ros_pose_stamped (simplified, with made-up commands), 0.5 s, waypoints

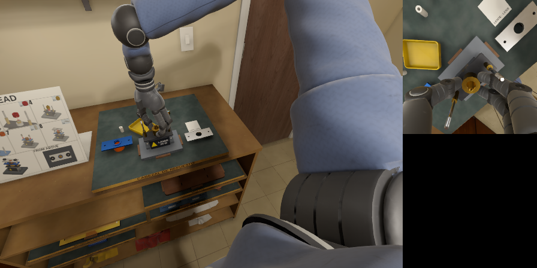R 641 -196 121, 0 0 -100, -91 -42 0, 28, tips 0 -26 176, 15 24 177, -15 25 178. Base. Camera 123 -53 588, 58 -41 -70, -57 -82 0
pose: {position: {x: 0.6413, y: -0.1960, z: 0.1205}, orientation: {x: 0.843, y: -0.538, z: 0.000, w: 0.000}}
gripper: {position: 0.0279}
thumb: {thumb_x: 0.0000, thumb_y: -0.0260, thumb_z: 0.1760}
index: {index_x: 0.0152, index_y: 0.0242, index_z: 0.1774}
middle: {middle_x: -0.0152, middle_y: 0.0247, middle_z: 0.1776}
base: {forward: 0.0000, left: 0.0000, turn_left: 0.000}

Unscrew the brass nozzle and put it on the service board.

pose: {position: {x: 0.6417, y: -0.1988, z: 0.1201}, orientation: {x: 0.568, y: -0.823, z: -0.002, w: 0.000}}
gripper: {position: 0.0280}
thumb: {thumb_x: 0.0000, thumb_y: -0.0251, thumb_z: 0.1757}
index: {index_x: 0.0152, index_y: 0.0250, index_z: 0.1772}
middle: {middle_x: -0.0152, middle_y: 0.0256, middle_z: 0.1774}
base: {forward: -0.0002, left: -0.0002, turn_left: 0.000}
